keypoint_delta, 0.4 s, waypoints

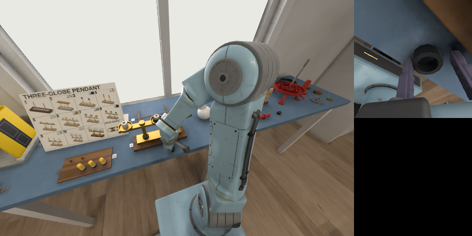R -36 549 333, 0 100 0, 31 0 95, 49. Base. Camera 1429, 0 69 72, 100 0 0

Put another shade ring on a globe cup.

R500500499509501531490500474 B500500500
